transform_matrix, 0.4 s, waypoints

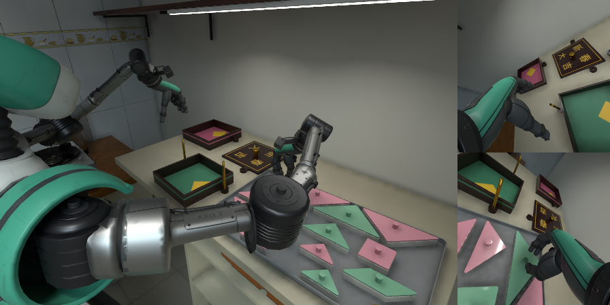R 649 -297 70, 0 -1 -100, 52 85 -1, 24, tips 15 27 124, 24 66 125, 6 66 125, -10 40 66, -21 39 60. L 607 109 225, 0 0 -100, -100 0 0, 96, tips 15 12 123, 21 -106 124, 4 -106 125, -13 -107 122, -28 -104 102. Base. Camera -50 -548 529, 75 49 -46, 53 -85 -3
right matrix: -0.851 0.525 -0.001 0.649 0.525 0.851 -0.006 -0.297 -0.002 -0.005 -1.000 0.070; gripper: 0.024; thumb: 0.015 0.027 0.124; index: 0.024 0.066 0.125; middle: 0.006 0.066 0.125; ring: -0.010 0.040 0.066; little: -0.021 0.039 0.060
left matrix: 0.000 -1.000 -0.002 0.607 -1.000 0.000 -0.001 0.109 0.001 0.002 -1.000 0.225; gripper: 0.096; thumb: 0.015 0.012 0.123; index: 0.021 -0.106 0.124; middle: 0.004 -0.106 0.125; ring: -0.013 -0.107 0.122; little: -0.028 -0.104 0.102
base: 0.000 0.000 0.000

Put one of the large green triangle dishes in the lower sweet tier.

right matrix: -0.850 0.527 -0.005 0.647 0.528 0.850 -0.002 -0.299 0.003 -0.004 -1.000 0.055; index: 0.024 0.065 0.125; little: -0.021 0.039 0.059
left matrix: 0.000 -1.000 -0.001 0.607 -1.000 0.000 0.000 0.109 0.000 0.001 -1.000 0.225
